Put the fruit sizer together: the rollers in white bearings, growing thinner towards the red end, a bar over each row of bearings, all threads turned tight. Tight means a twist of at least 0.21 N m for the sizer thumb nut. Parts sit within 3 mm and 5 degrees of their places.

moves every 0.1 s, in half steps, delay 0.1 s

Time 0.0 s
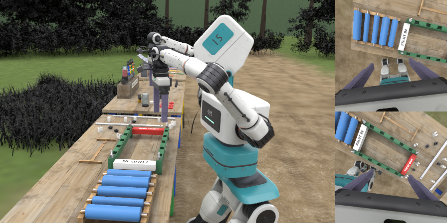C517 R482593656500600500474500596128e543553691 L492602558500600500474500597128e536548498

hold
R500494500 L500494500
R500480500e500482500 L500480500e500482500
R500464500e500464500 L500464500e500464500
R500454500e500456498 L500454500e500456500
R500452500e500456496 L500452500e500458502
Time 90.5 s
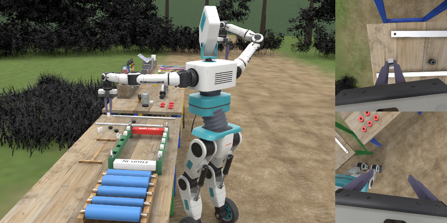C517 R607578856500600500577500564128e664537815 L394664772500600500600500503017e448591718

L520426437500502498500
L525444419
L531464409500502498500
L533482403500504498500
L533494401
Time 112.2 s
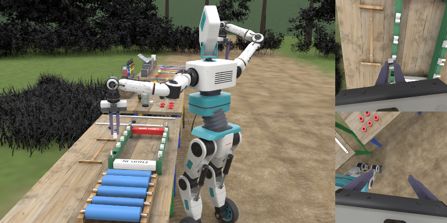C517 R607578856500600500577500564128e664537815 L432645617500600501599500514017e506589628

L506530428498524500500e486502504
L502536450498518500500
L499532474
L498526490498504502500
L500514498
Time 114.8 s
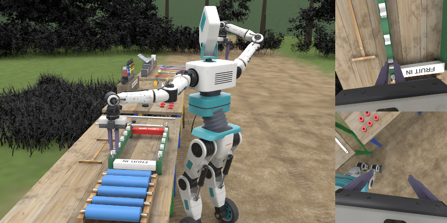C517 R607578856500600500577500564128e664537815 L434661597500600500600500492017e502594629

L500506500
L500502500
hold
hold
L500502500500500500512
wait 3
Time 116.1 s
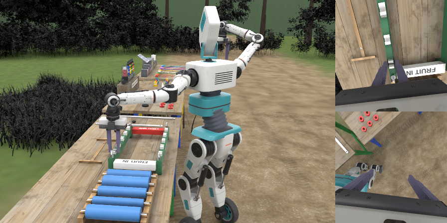C517 R607578856500600500577500564128e664537815 L434661597500600500600500492029e502594629

L500442500
L500438500
L500446502
L500458502
L500470500
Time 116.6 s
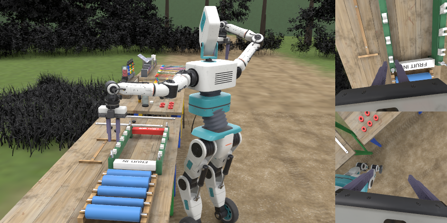C517 R607578856500600500577500564128e664537815 L434647597500600500600500492029e502588629

L500482500
hold
hold
hold
B497500496
B492500487
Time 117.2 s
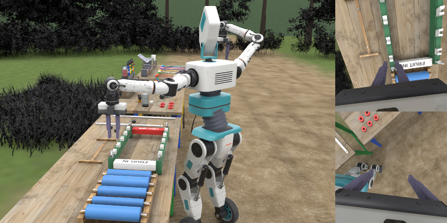C517 R607578856500600500577500564128e664537815 L434643597500600500600500492029e501586629

B486500477
L500500500 B479501466
R504500498 B473501457
L498500500 B468501448
B464502441
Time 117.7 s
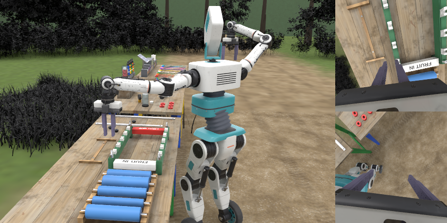C517 R625578845500600500583500555128e677537798 L426643605500600500598500481029e496586630

B460503435
L500502500 B457503430
R500498498 B454503426
L500500500500502500500 B453503423
B452503422
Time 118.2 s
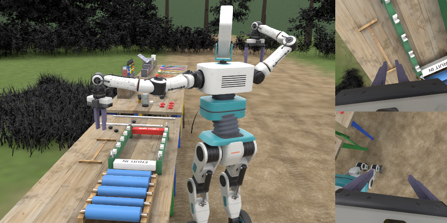C517 R664578810500600500595500532128e703537751 L411643629500600500590500457029e485586635

B453504423
B454504426
B457503430
B460502434
B464502440
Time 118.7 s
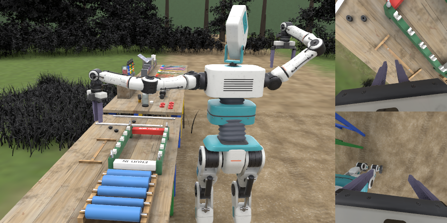C517 R696578759500600500600500503128e717537692 L402643660500600500573500432029e474586644

B468502447
B473501456
L500500500 B478500465
L500500498 B485500475
R500500504 B491500486
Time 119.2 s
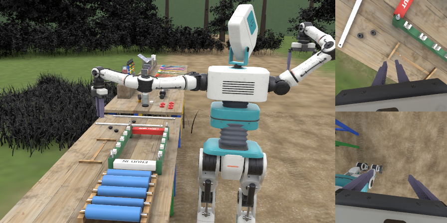C517 R709578722500600500599500484128e716537652 L401643681500600500559500419029e469586652

R498500506 L498502498500498500500 B497500497
L500500500 B497500508
B494500519
L500500498 B488500529
R498498498 L498500494 B484500540
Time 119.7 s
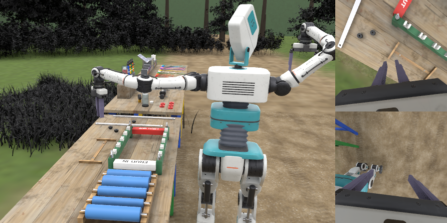C517 R708578720500600500599500484128e715537649 L400643677500600499560500420029e468586648

B480499550
L500500498 B477499558
L502500498 B475498564
R498500498 B473498570
B472498574
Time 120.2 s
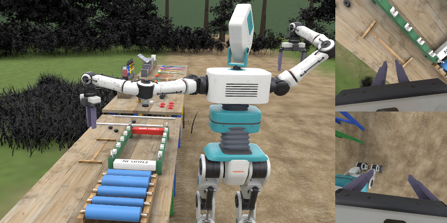C517 R693578729500600500600500504128e714537662 L400643625500600500575500433029e473586611

R500500500 B471498576
L500500500 B471498576
B471498574
B472498571
B475498566
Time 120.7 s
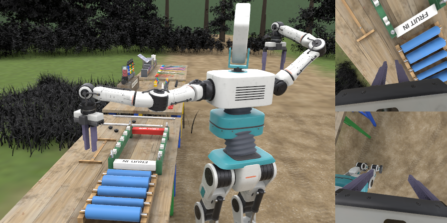C517 R670578737500600500595500530128e707537680 L415643560500600500589500455029e491586561

B478499559
B480499551
L498500502 B483499543
R502500500 B488500533
B492500521
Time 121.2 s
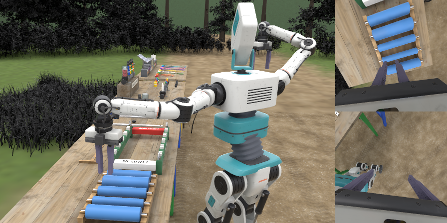C517 R649578739500600500585500553128e700537691 L444643505500600500598500478029e515586529

L496500504 B496500510
R502502500
hold
hold
L500500500
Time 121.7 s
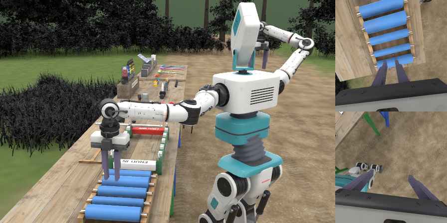C517 R645578739500600500583500556128e698537693 L449643497500600500598500482029e519586523

hold
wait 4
L502500502500484500517
L502500506500464500500
L504502508500448500500
L504502510500436500500
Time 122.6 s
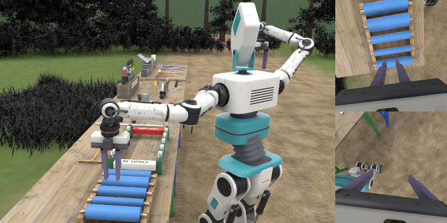C517 R645578739500600500583500556128e698537693 L450643498500600500600500496044e520586523

L506504510500430500500
L506506512500428500500
L506510512500426500500
L506512510500426500500
L504514510502426500500
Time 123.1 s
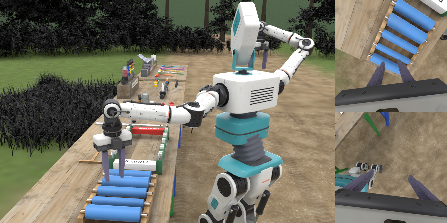C517 R645578739500600500583500556128e698537693 L451644500500600500585500552046e523588522

L504520512502428500500
L506530512500430500500
L506538510500434500500
L504546508500446500500
L502550506500462500500
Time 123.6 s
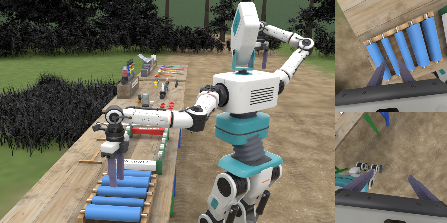C517 R645578739500600500583500556128e698537693 L453651504500600500527500596046e526592521

L502540502500480500500
L502526500500492500500
L500512500
L500504502
hold
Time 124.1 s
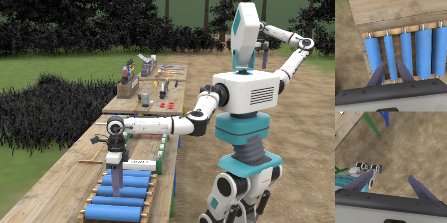C517 R645578739500600500583500556128e698537693 L453661504500600500508500600046e527596521

L500500500
L500502498
L498520500
L498538502
L498548502
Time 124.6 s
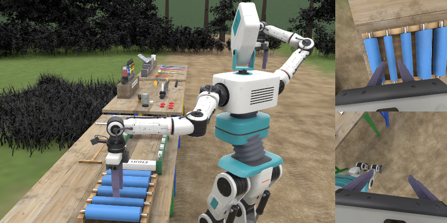C517 R645578739500600500583500556128e698537693 L453662504500600500508500600046e526597521

L500550500
L500540500
L500526500
L502512500
L500504500
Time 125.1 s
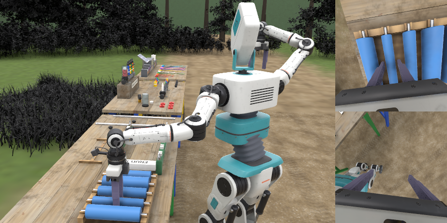C517 R645578739500600500583500556128e698537693 L453673505500600500508500600046e526601522

hold
L500500500500502500460
L500500500500502500460
L500500500500500500460
L500500500500498500460
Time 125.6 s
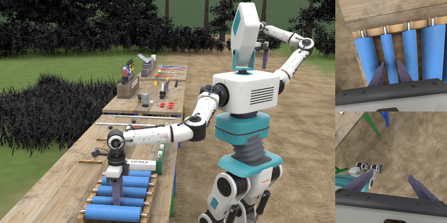C517 R645578739500600500583500556128e698537693 L453674505500600500509500600034e526601522

hold
hold
L500496500
L500476500
L500450502
L502426512
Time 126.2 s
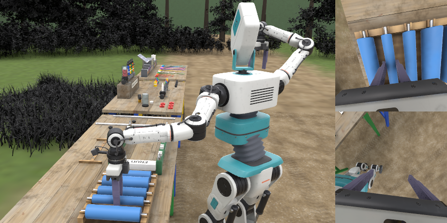C517 R645578739500600500583500556128e698537693 L453671505500600500508500600033e526601522

L503410524
L503410544e506476496
L506422564
L509442580
L509462592e504482498
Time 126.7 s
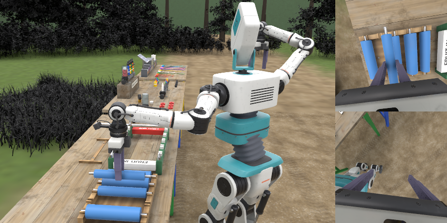C517 R645578739500600500583500556128e699537693 L454649516500600499508501600033e528594520

L509480600e504476498
L509492606
L509498608
L509500606
L509500604
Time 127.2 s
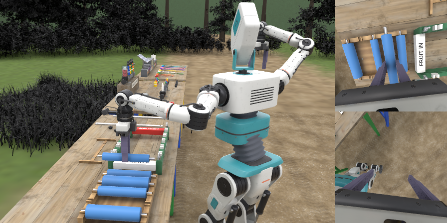C517 R645578739500600500583500556128e699537693 L457645544500600499508501600033e528590520

L509500606
L509500606e458506515
L509500604e451504520
L509498604e445500526
L511498604
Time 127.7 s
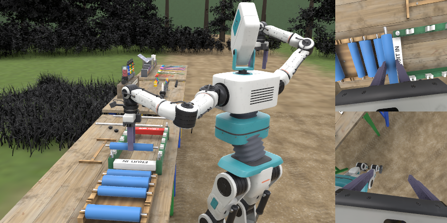C517 R645578739500600500583500556128e699537693 L460645573500600499508501600033e517590524

L509498604
L509498604
L509498604
L509500604
L509498604
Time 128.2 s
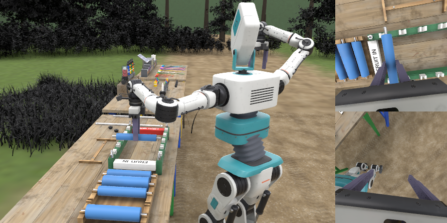C517 R645578739500600500583500556128e698537693 L462645602500600499508501600033e499588535

L509498604
L511498604
L509498604
L509498604
L509498602
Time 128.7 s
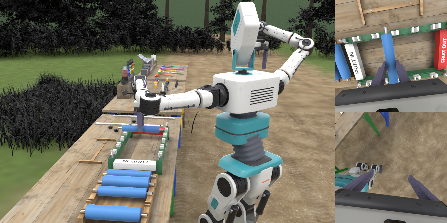C517 R645578739500600500583500556128e698537693 L465645632500600499508501600033e481587557

Re500500500 L509498602e465494591
L509498604e471494593
L509502604e479498595
L509508602e487496592
L509518596
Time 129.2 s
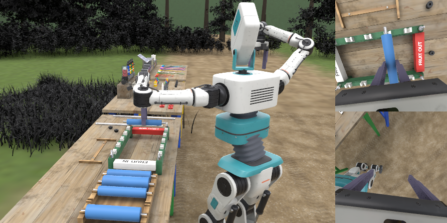C517 R645578739500600500583500556128e698537693 L468646660500600499508501600033e472587583

L509526586
L506538564
L501542542
L501536520
L500524506
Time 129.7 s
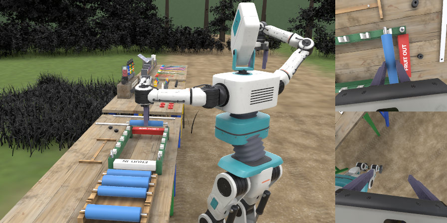C517 R645578739500600500583500556128e698537693 L469655679500600499508501600033e471589603

L500512500
hold
hold
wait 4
L502500500
L504504500
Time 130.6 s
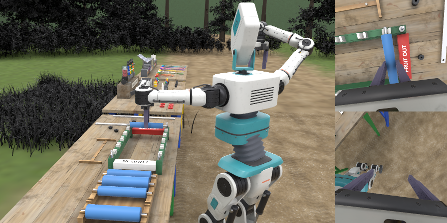C517 R645578739500600500583500556128e698537693 L469658679500600500508500600033e471591604

L504508500
L502510500
L502510500
L500510500
L500510500
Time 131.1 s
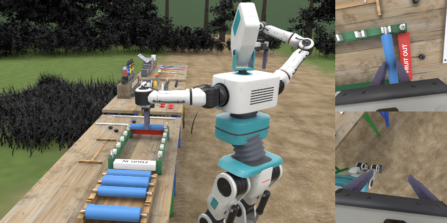C517 R645578739500600500583500556128e698537693 L470660679500600500508500600033e471592604

L500510500
L500510500
L500510500
L500508500
L500504500
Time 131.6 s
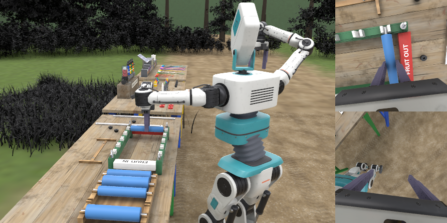C517 R645578739500600500583500556128e698537693 L470664679500600500508500600033e472593604

hold
hold
L500502500500500500510
hold
hold
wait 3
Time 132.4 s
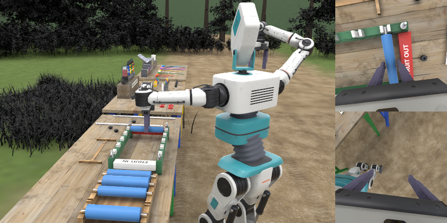C517 R645578739500600500583500556128e698537693 L470664679500600500508500600043e472593604

L502490498
L500468496
L497448484500500500521
L497436456
L494440430
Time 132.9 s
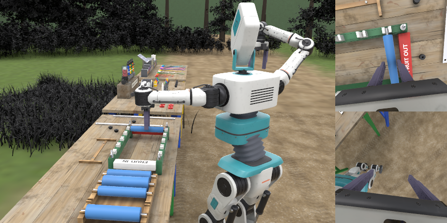C517 R645578739500600500583500556128e698537693 L470658677500600500508500600043e471591602

L491460408e499484410
L489482396e511490400
L491496392e517496395
L491500392
L491500394
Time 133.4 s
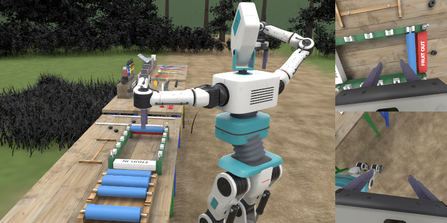C517 R645578739500600500583500556128e698537693 L467648652500600500508500600064e473588577

L491500394
L489500392
L489500392
L491502392
L491502392e564502422
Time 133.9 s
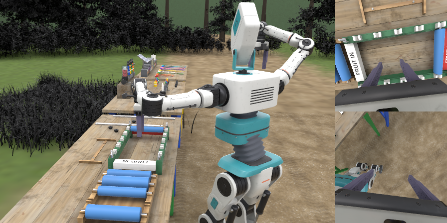C517 R645578739500600500583500556128e699537693 L465648622500600500508500600064e485587550

L491500394e568506428
L489500394e568506438
L489500392e570504446
L489500392e570500452
L489500394e567500458
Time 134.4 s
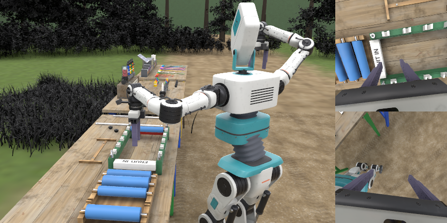C517 R645578739500600500583500556128e698537693 L462649592500600500508500600064e505588531

L491500394e563502468
L491500392e557504474
L489500392
L489500394
L489500394
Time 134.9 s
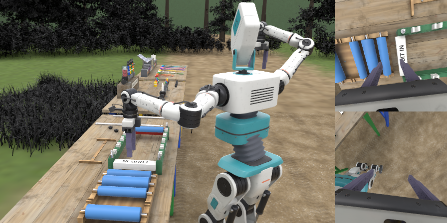C517 R645578739500600500583500556128e698537693 L459649562500600500508500600064e522589522

L489500392
L489500392e524502491
L491500392e516504495
L491500394e508500498
L489500394
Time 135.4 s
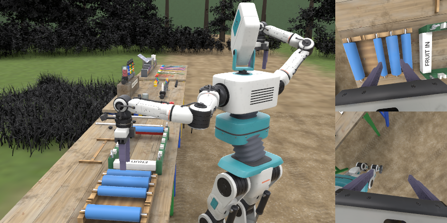C517 R645578739500600500583500556128e698537693 L456649535500600500508500600064e530589520

L489500392
L489504392
L489510396
L489520400
L489530412498502500500
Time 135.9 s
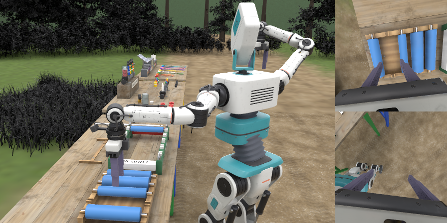C517 R645578739500600500583500556128e698537693 L453650503500600501508499600064e526587521

L490540436
L493542460
L495534482
L496522494
L498510498
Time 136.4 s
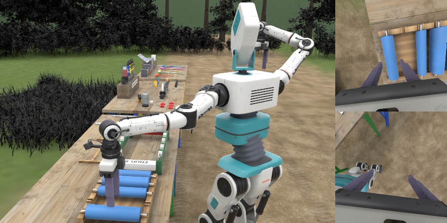C517 R645578739500600500583500556128e698537693 L452659487501600501509499600064e517591524

hold
L500500500
hold
L500508500
L500526500
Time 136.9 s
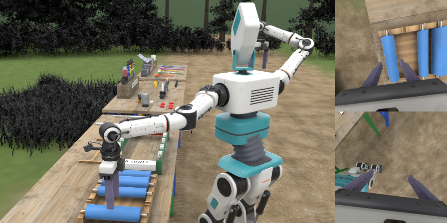C517 R645578739500600500583500556128e698537693 L452661487500600500509500600064e517592524

L500542500500498502500
L500550502
L500548502
L498536500
L500522500
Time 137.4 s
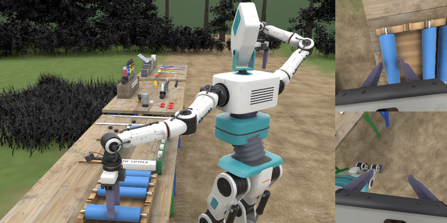C517 R645578739500600500583500556128e698537693 L452671487500600500508500600064e517597525

hold
hold
L500500500
L500500500500500500460
L500500500500500500460
L500500500500500500460
